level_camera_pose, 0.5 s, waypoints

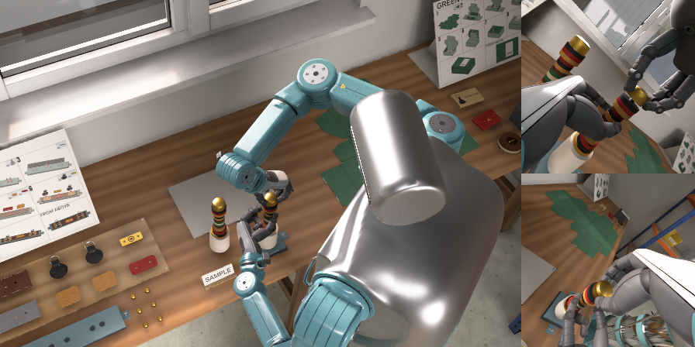R 82 1323 879, 0 100 0, 92 0 40, 24, tips 14 28 124, 24 68 125, 7 67 124. L 80 1387 878, 64 4 77, 77 0 -64, 12, tips 15 -29 124, 15 -66 125, 6 -45 63. Base. Camera 1558, 3 81 59, 100 -4 0
R521831470500600500592500540024t500500500i500500500m500500500 L520847469564504577577500436012t500500500i500500500m500500500 B500500500

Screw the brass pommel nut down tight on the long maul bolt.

R520831470499600500582501442009t505530488i497482494m499485494 L520847469564504577577500436000t501484495i503517495
